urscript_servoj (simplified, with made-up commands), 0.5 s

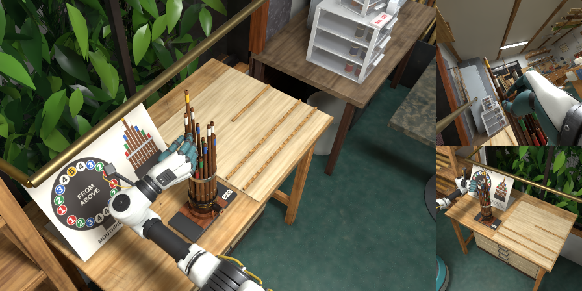R joints 44 25 41 -89 -98 149, 473 -619 355, 8 -99 -7, -80 -10 59, 3, tips 16 33 124, 16 59 125, 7 44 72, -10 40 64, -21 39 57. Torso joints 360. Base. Camera 139 -11 1136, 24 -60 -76, -93 -37 0
servoj([0.7604, 0.4384, 0.7192, -1.5475, -1.7158, 2.5996])
rq_move(246)
set_thumb([0.016, 0.033, 0.124])
set_index([0.016, 0.059, 0.125])
set_middle([0.007, 0.044, 0.072])
set_ring([-0.010, 0.040, 0.064])
set_little([-0.021, 0.039, 0.057])
set_torso([0.360])
set_base([0.000, 0.000, 0.0000])

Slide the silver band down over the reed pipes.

servoj([0.6867, 0.4539, 0.8391, -1.5252, -1.6612, 2.5711])
rq_move(254)
set_thumb([0.015, 0.036, 0.124])
set_index([0.016, 0.057, 0.125])
set_base([0.000, 0.000, -0.0001])
